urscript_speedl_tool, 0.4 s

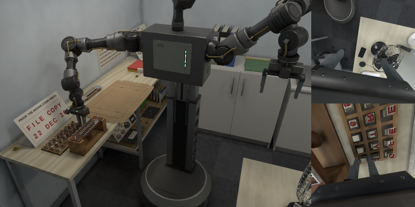R -482 931 1294, 0 100 0, -93 0 37, 25. L 464 475 845, 0 100 0, 91 0 -41, 110. Base. Camera 976, -1 52 85, 100 2 0

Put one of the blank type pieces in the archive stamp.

speedl(in_tool([0.000, 0.001, 0.024, 0.00, 0.00, 0.00]), a=5) # right
rq_move(197) # right
speedl(in_tool([0.000, 0.000, 0.000, 0.00, 0.00, 0.00]), a=5) # left
rq_move(0) # left
set_base([0.000, 0.000, 0.000])
